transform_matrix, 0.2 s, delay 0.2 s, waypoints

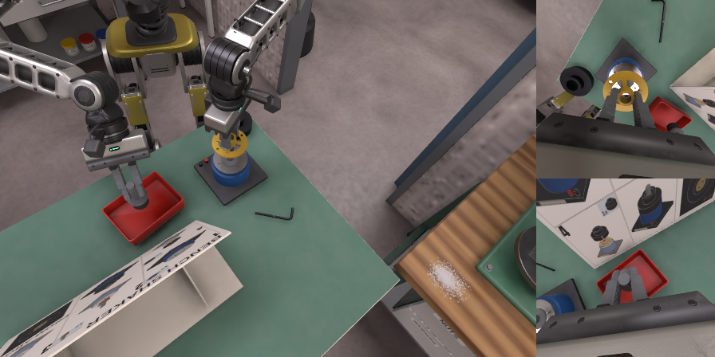R 602 -71 124, 57 5 -82, 9 -100 0, 17. L 533 146 163, 0 1 -100, 77 -63 -1, 26. Camera 947 69 741, -45 20 -87, 26 96 9
right matrix: 0.817 0.092 0.569 0.602 0.074 -0.996 0.054 -0.071 0.571 -0.002 -0.821 0.124; gripper: 0.017
left matrix: 0.633 0.774 -0.002 0.533 0.774 -0.633 0.007 0.146 0.004 -0.006 -1.000 0.163; gripper: 0.026

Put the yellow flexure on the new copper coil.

right matrix: 0.817 0.092 0.569 0.602 0.074 -0.996 0.054 -0.071 0.572 -0.002 -0.820 0.124; gripper: 0.000
left matrix: 0.634 0.774 -0.001 0.533 0.774 -0.634 0.006 0.146 0.004 -0.005 -1.000 0.154; gripper: 0.000
